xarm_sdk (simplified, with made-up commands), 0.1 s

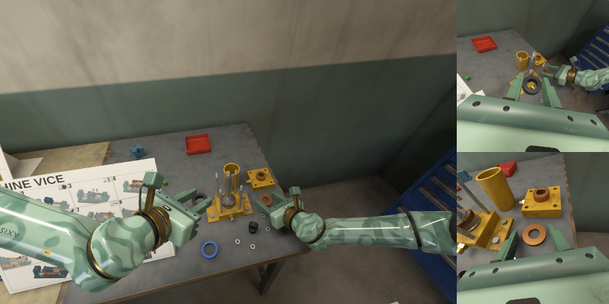R 472 -237 19, 84 24 -48, 27 -96 0, 60. L 390 -9 230, 62 -62 -48, -71 -70 0, 36. Base. Head -13 44. Camera 127 -18 620, 71 -16 -69, -22 -98 0
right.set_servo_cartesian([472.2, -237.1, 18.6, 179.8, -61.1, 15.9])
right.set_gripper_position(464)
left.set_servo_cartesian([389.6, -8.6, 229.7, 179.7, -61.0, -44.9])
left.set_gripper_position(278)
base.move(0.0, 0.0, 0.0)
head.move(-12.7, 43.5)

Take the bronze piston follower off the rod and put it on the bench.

right.set_servo_cartesian([452.6, -240.1, 32.2, 178.9, -60.9, 18.1])
left.set_servo_cartesian([389.3, -8.6, 230.1, 179.9, -61.1, -45.1])
left.set_gripper_position(0)
